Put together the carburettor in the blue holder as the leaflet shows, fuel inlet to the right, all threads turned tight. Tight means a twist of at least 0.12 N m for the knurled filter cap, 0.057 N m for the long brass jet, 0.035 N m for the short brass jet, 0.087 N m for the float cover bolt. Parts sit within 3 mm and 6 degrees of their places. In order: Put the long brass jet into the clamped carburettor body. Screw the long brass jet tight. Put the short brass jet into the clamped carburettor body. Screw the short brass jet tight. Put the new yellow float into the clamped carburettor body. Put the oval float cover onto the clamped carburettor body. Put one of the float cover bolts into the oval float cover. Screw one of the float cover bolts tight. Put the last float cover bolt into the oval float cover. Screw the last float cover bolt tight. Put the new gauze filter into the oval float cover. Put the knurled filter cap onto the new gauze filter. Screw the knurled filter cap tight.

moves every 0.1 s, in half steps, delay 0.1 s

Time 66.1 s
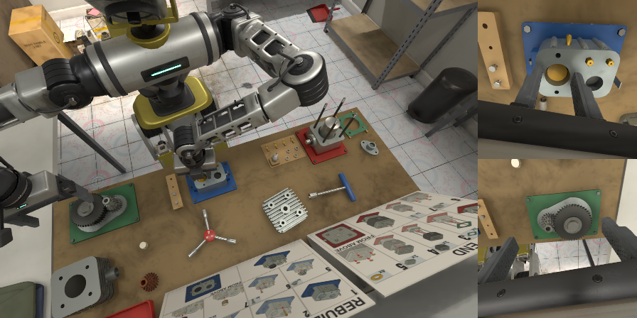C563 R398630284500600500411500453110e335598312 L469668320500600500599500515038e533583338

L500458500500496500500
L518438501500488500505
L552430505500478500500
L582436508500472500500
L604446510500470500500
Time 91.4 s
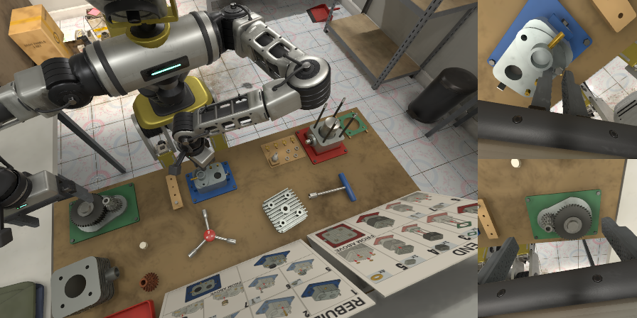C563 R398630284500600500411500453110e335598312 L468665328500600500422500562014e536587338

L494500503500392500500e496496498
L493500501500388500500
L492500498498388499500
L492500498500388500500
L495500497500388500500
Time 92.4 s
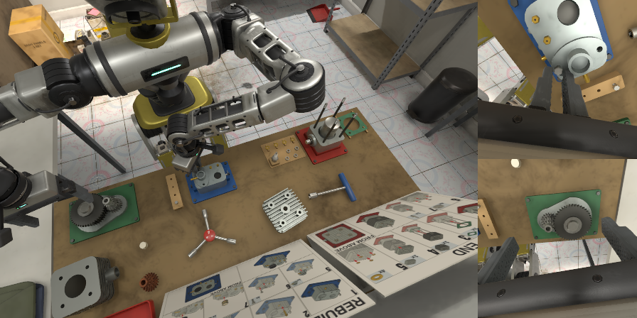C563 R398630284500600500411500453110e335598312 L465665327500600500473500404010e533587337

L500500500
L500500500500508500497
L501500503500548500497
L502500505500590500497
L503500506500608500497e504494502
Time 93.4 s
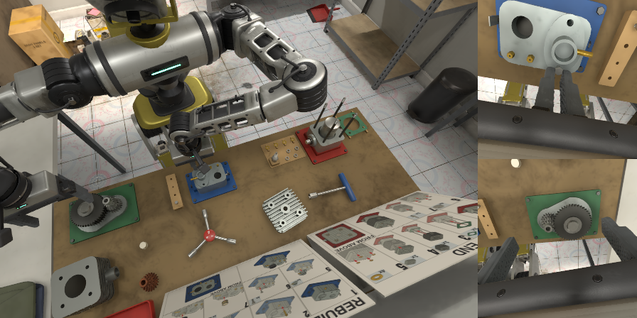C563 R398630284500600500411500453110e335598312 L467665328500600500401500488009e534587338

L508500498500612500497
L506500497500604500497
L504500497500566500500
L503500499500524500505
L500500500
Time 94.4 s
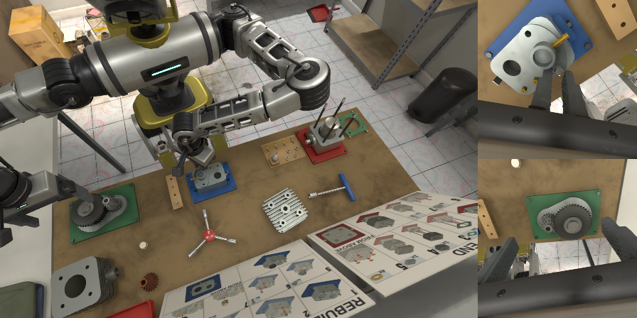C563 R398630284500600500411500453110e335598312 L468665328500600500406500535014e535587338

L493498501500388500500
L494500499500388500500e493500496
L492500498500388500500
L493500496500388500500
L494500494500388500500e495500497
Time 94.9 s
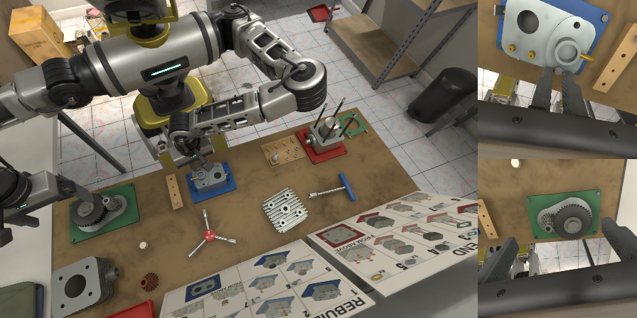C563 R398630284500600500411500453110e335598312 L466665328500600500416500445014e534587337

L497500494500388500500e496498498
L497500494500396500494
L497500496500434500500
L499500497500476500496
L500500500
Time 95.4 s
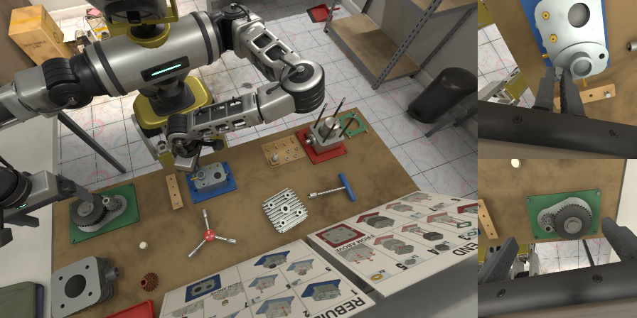C563 R398630284500600500411500453110e335598312 L465665327500600500483500401009e533588337

L500500500500508500497
L501500503500548500497
L502500505500590500497e504492502
L503500506500608500500
L506500506500610500500
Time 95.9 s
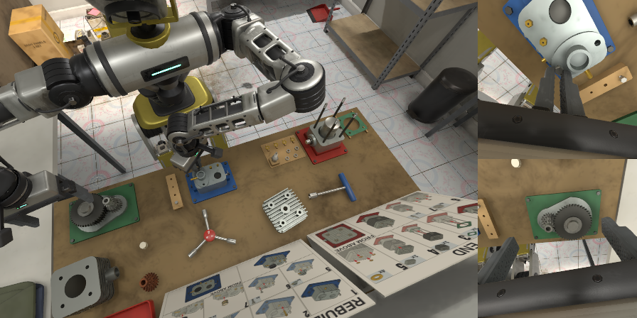C563 R398630284500600500411500453110e335598312 L466665327500600500442500418009e533587337

L507500504500612500497
L508500502500612500497
L506500501500612500497e507496504
L507500499500612500497
L506500497500612500497
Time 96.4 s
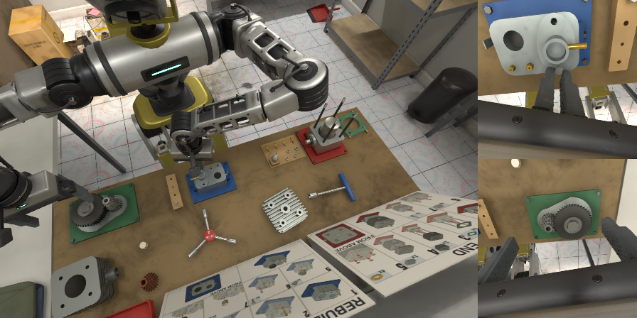C563 R398630284500600500411500453110e335598312 L468665328500600500402500519009e535587338

L506500497500604500497e501496503
L504500497500566500500
L501500498500524500505
hold
hold
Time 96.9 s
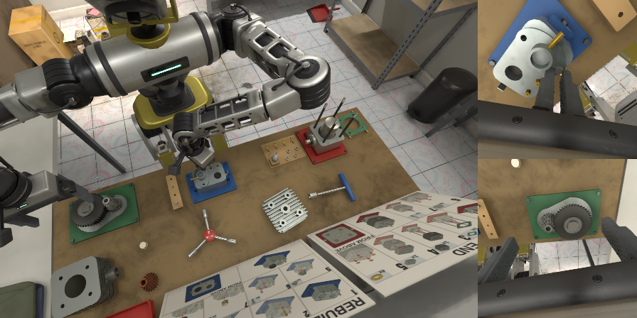C563 R398630284500600500411500453110e335598312 L468665328500600500424500564014e536586339

hold
L499500502500492500500
L496500503500454500500
L494500503500412500500
L495500502500392500500
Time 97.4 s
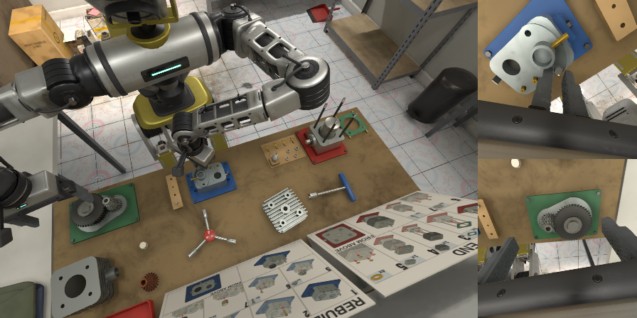C563 R398630284500600500411500453110e335598312 L468665328500600500410500545014e535587338

L493500501500388500500e493498496
L492500498500388500500
L492500498500388500500
L495500497500388500500
L496500495500388500500e495496497
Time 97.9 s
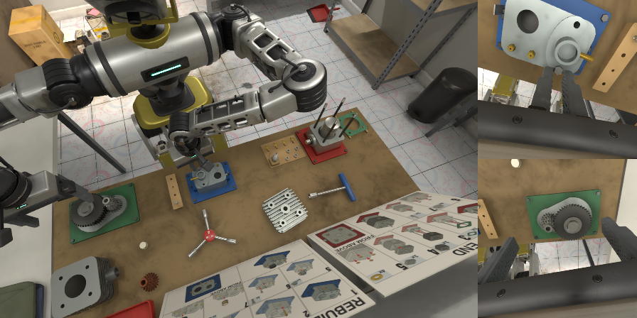C563 R398630284500600500411500453110e335598312 L466665328500600500416500445014e534587337

L495500493500388500500
L497500494500396500494
L497500496500434500500
hold
L500500500500498500496
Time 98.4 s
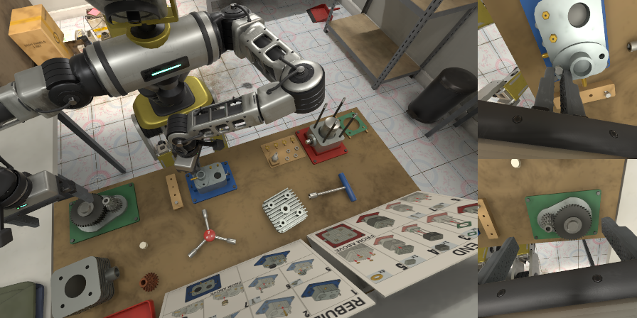C563 R398630284500600500411500453110e335598312 L465665327500600500483500401009e533588337

hold
L500500500500500500500
L500500500500508500500
L501500503500546500500
L502500505500588500500e504494502
L503500506500608500500
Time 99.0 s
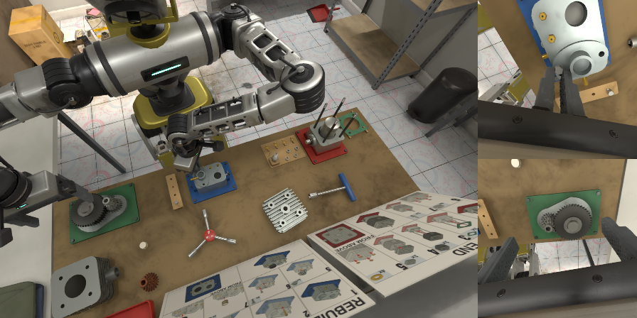C563 R398630284500600500411500453110e335598312 L465665327500600500469500405009e533588337

L506500506500612500500
L507500504500612500500
L508500502500612500500e501496503
L506500501500612500500e501490503
L507500499500612500500
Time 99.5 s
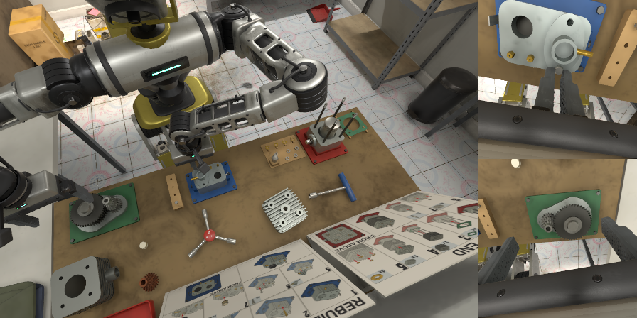C563 R398630284500600500411500453110e335598312 L467665328500600500402500478009e534587338

L506500497500612500500
L506500497500604500500
L504500497500564500500
L501500498500524500510
L500500500500504500505
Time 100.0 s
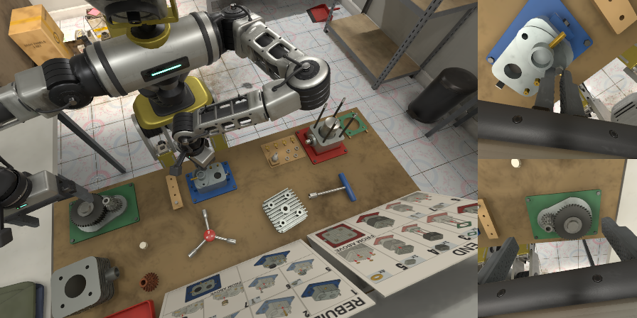C563 R398630284500600500411500453110e335598312 L468665328500600500423500564011e536587339

hold
hold
hold
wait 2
L497500501500454500500
L495500502500408500500e495496497
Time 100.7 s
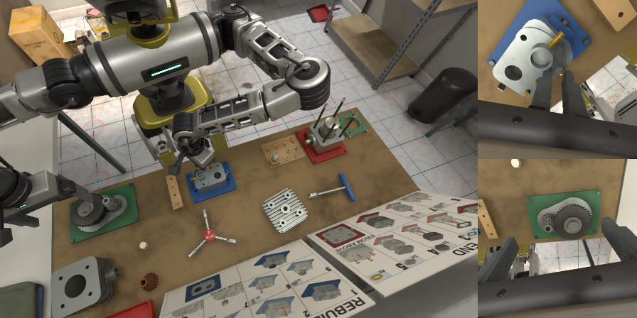C563 R398630284500600500411500453110e335598312 L468665328500600500421500561014e536587338

L492500502500390500500
L493500501500388500500
L494500499500388500500
L492500498500388500500e493496496
L493500496498388499500
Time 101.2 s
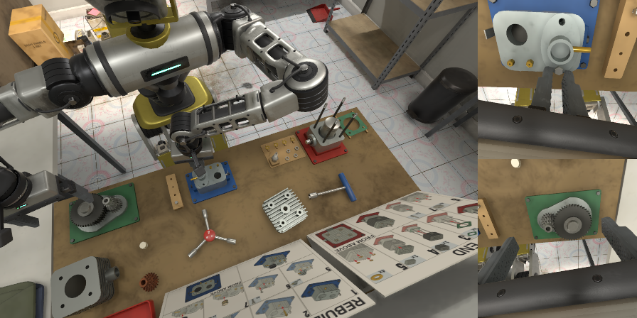C563 R398630284500600500411500453110e335598312 L467666328500600500403500474014e535588338

L494500494501388498500
L495500493500388500500
L497500494500396500494
L497500496500434500500
L499500497500476500496
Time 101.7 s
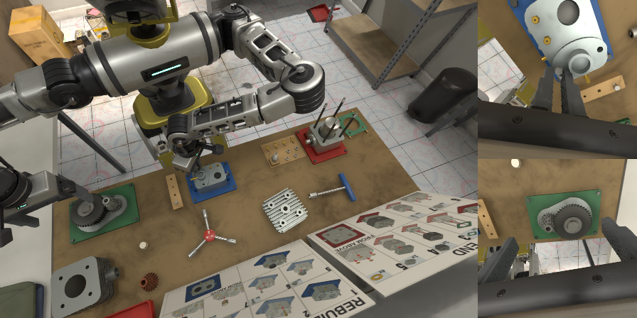C563 R398630284500600500411500453110e335598312 L465666327500600500478500402010e533588337

hold
L500500500500508500497e496490500
L501500503500546500497
L502500505500588500497
L503500506500608500497
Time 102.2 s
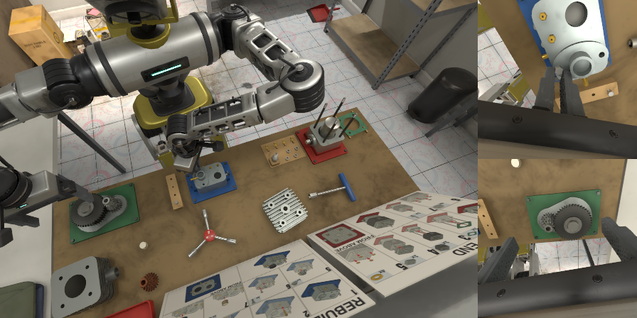C563 R398630284500600500411500453110e335598312 L465666327500600500469500405009e533587337

L506500506500612500497
L507500504500612500497e507496504
L508500502500612500497e507494504
L507500499500612500497e507496504
L507500499500612500497
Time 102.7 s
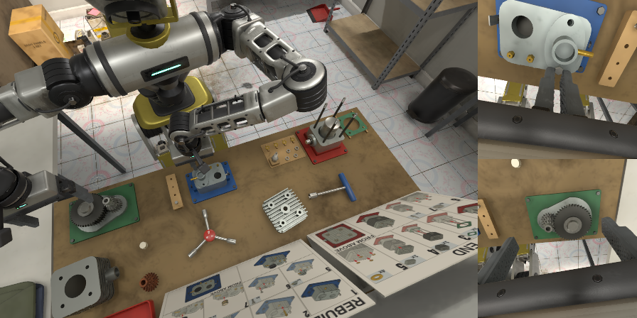C563 R398630284500600500411500453110e335598312 L467666328500600500403500477009e534587338

L508500498500612500497
L506500497500604500497e507498504
L504500497500566500500
L501500498500524500505
hold
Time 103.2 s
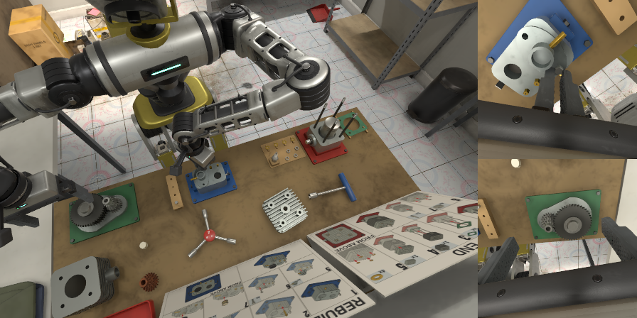C563 R398630284500600500411500453110e335598312 L468666328500600500423500564009e536587338

L500500500
hold
L500500500500492500500
L497500501500454500500
L494500503500412500500e495498497
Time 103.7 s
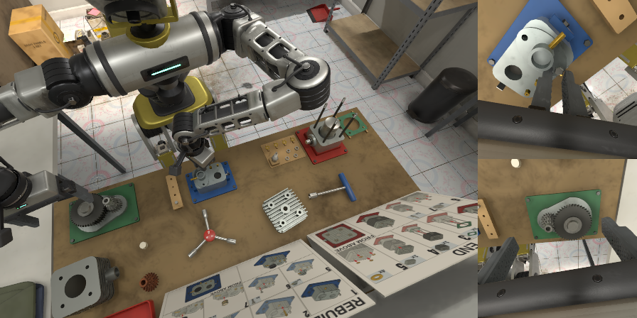C563 R398630284500600500411500453110e335598312 L468666328500600500419500559014e536587338

L492500502500392500500
L493500501500388500500
L493500501500388500500e491502495
L494500499500388500500
L493500496500388500500
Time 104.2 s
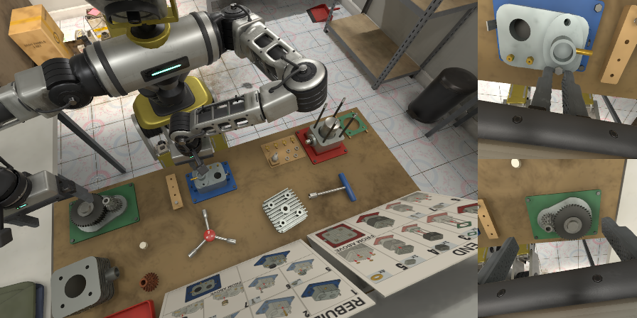C563 R398630284500600500411500453110e335598312 L466666328500600500411500454014e534587337

L494500494500388500500e495496497
L495500493500388500500
L497500494500396500494
L499500497500436500500
L499500497500476500496
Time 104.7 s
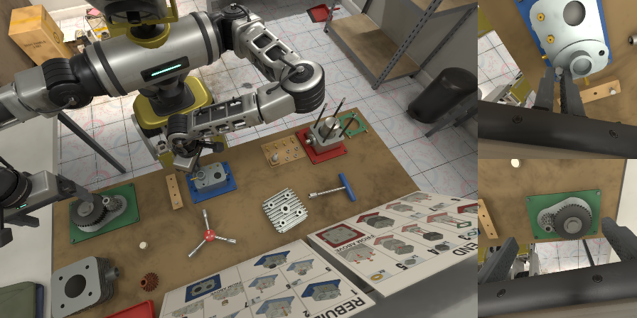C563 R398630284500600500411500453110e335598312 L465666327500600500479500402010e533588337

hold
L500500500500508500500
L501500503500548500500
L503500506500590500500e504498502
L504500505500608500500
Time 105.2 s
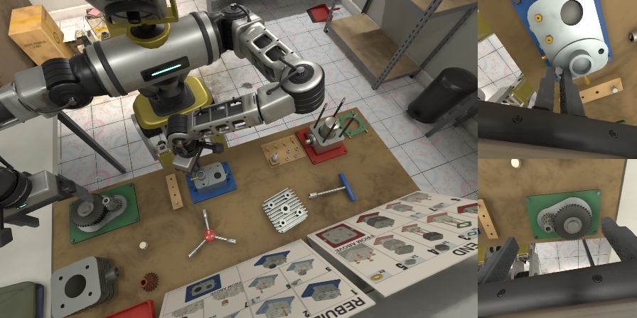C563 R398630284500600500411500453110e335598312 L465666327500600500460500408009e533588337

L506500506500610500500
L507500504500612500500e507496504
L508500502500612500500e503490504
L507500499500612500500
L507500499500612500500
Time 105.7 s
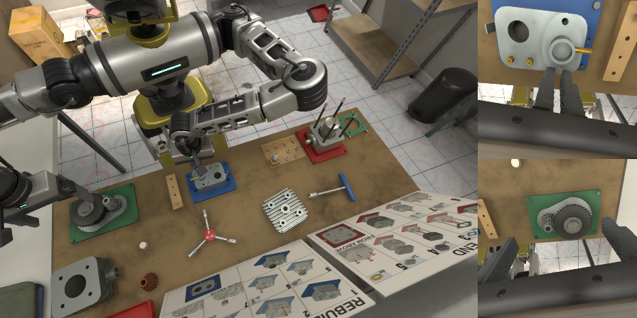C563 R398630284500600500412500453110e335598312 L467666328500600500400500499009e534587338

L508500498500612500500
L506500497500604500500
L504500497500566500500
L501500498500524500510e502492501
L500500500500504500505
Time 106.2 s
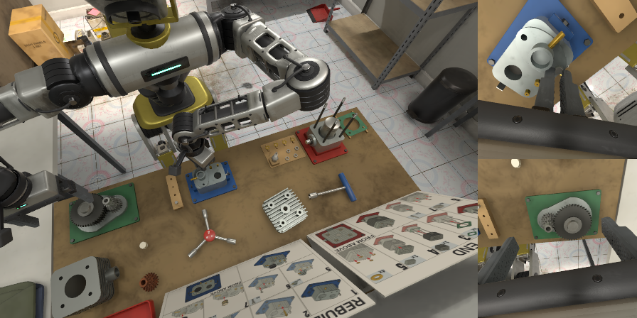C563 R398630284500600500411500453110e335598312 L469666328500600500424500564019e536587338

hold
hold
L500500500
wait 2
L497500501500452500500
L494500503500406500500
L492500502500390500500
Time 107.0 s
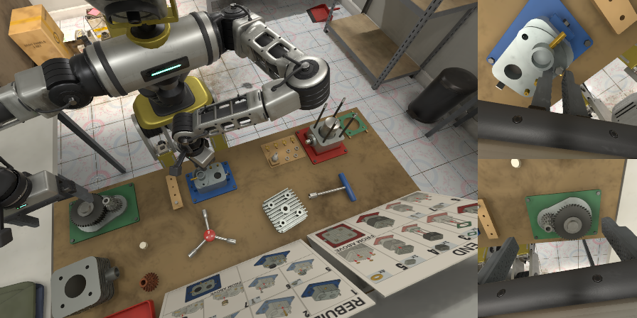C563 R398630284500600500411500453110e335598312 L468666328500600500415500553014e535587338

L493500501500388500500e493498496
L494500499500388500500
L492500498498388499500
L493500496500388500500
L494500494500388500500e495500497
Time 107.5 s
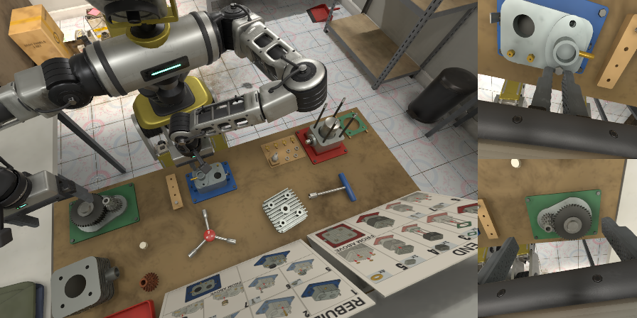C563 R398630284500600500411500453110e335598312 L466666328500600500411500454014e534587337

L497500494500388500500e496498498
L497500494500396500494
L497500496500434500500
L499500497500476500496
L500500500
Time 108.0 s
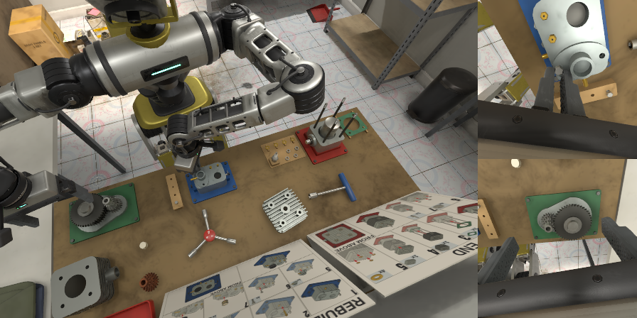C563 R398630284500600500411500453110e335598312 L465666327500600500483500401009e533588337

L500500500500508500497
L501500503500548500497
L503500506500590500497e499492502
L504500505500608500497
L506500506500612500497
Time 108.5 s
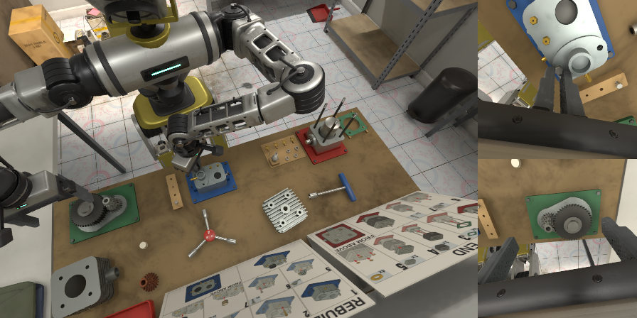C563 R398630284500600500412500453110e335598312 L466666327500600500442500418009e533587337

L507500504500612500497
L508500502500612500497e507496504
L507500499500612500497e507492504
L507500499500612500497
L508500498500612500497
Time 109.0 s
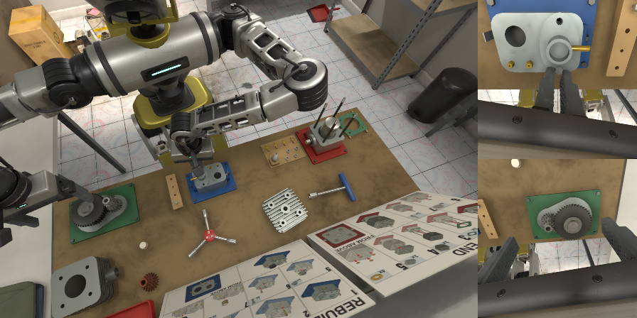C563 R398630284500600500411500453110e335598312 L467666328500600500400500509009e535587338

L506500497500604500497
L504500497500564500500
L501500498500524500505
hold
hold
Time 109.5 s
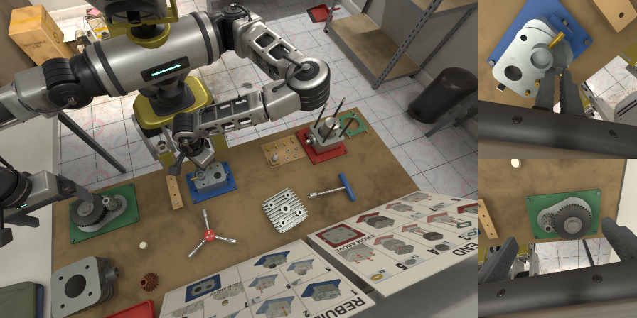C563 R398630284500600500411500453110e335598312 L468666328500600500423500564015e536588338

hold
L499500502500492500500
L496500503500452500500e496494498
L495500502500412500500
L495500502500392500500
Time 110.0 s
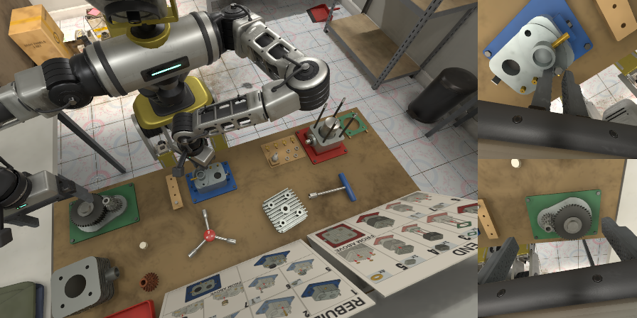C563 R398630284500600500411500453110e335598312 L468666328500600500410500544014e535587338

L493502501500388500500e493500496
L493500501500388500500
L492500498500388500500
L493500496500388500500
L494500494500388500500e495496497
